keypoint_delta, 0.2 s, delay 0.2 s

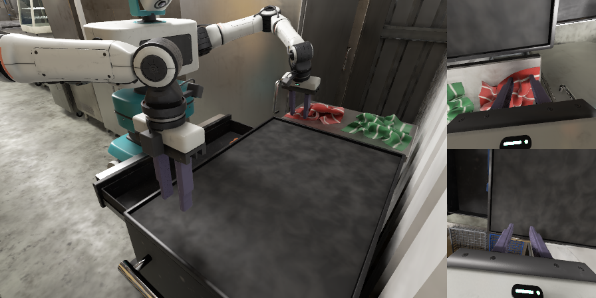R -94 341 366, 0 100 -1, 79 0 -61, 44. L 309 407 931, 19 95 24, -79 0 62, 44. Base. Camera 1382, 0 53 85, 100 0 0

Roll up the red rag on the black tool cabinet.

R500500500 L500503501
